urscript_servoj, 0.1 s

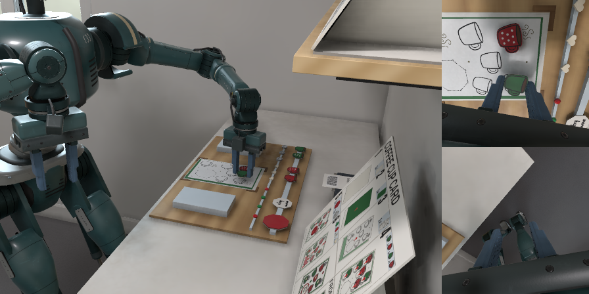R joints 79 61 -62 126 -83 108 -95, 350 -241 220, -1 0 -100, -34 -94 1, 45. L joints 63 60 -75 103 -105 84 -46, 441 302 41, 1 0 -100, 100 3 1, 34. Torso joints 381. Base. Camera 952 -687 588, -47 79 -39, 85 52 3
servoj([1.3811, 1.0605, -1.0855, 2.2070, -1.4443, 1.8883, -1.6523]) # right
rq_move(151) # right
servoj([1.0969, 1.0465, -1.3083, 1.7993, -1.8352, 1.4693, -0.8072]) # left
rq_move(175) # left
set_torso([0.381])
set_base([0.000, 0.000, 0.0000])

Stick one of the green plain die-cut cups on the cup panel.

servoj([1.3809, 1.0615, -1.0851, 2.2077, -1.4443, 1.8878, -1.6526]) # right
servoj([1.0832, 1.0303, -1.3175, 1.8104, -1.8468, 1.4636, -0.7963]) # left
rq_move(187) # left
set_base([0.000, 0.000, 0.0002])
